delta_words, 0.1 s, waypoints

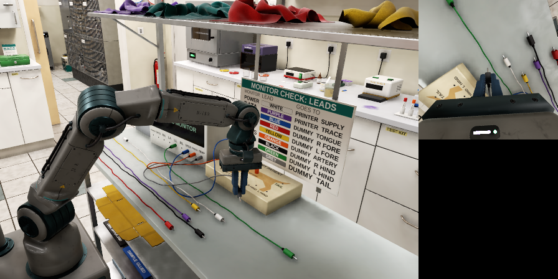R 92 492 766, 0 100 -4, -98 0 -19, 12. Base. Camera 1437, 0 40 92, 100 -1 0

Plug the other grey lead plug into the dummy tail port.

R right 59 up 16 away 36 tipaway 12 cw 7 tipleft 1 close 12 B500500500
